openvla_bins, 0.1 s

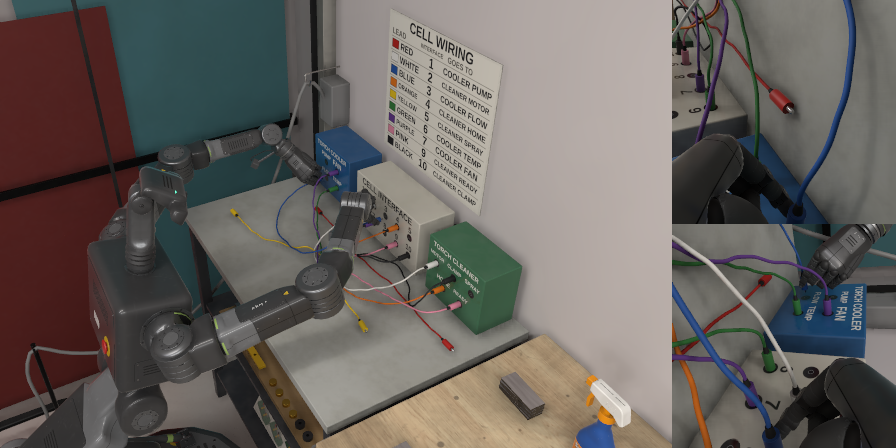R 108 -14 1896, 61 37 69, -49 -50 71, 2, tips 17 34 124, 16 58 126, 7 45 62, -10 43 55, -22 42 50. L -66 -144 2176, 53 25 81, -48 -70 53, 3, tips 17 -33 124, 16 -56 126, 7 -45 63, -10 -43 56, -22 -42 51. Base. Camera 1215, 0 -81 -59

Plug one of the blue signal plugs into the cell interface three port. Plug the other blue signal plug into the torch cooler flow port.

128 128 128 128 128 128 0 128 128 128 128 128 128 128 128 128 128 128 128 128 128 128 128 128 128 128 128 128 0 128 128 128 128 128 128 128 128 128 128 128 128 128 128 128 128 128 128
